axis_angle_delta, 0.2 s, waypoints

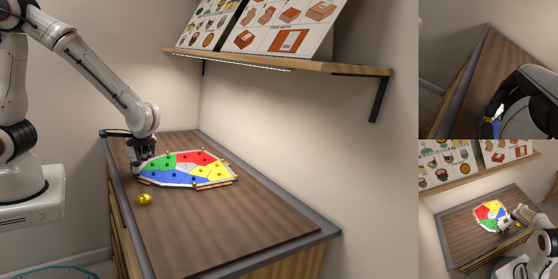R 422 -29 32, 1 4 -100, 15 99 4, 2, tips 24 48 154, 26 80 157, 9 63 95, -14 59 84, -30 58 76. Base. Camera 254 -886 482, 46 83 -33, 89 -45 9

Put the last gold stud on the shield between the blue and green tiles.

position: 0.1 0.0 -0.3; gripper: 0.0; thumb: 0.0 0.3 -0.1; index: 0.0 -0.2 -0.1; middle: 0.0 0.0 0.0; ring: 0.0 0.0 0.0; little: 0.1 -0.1 0.1
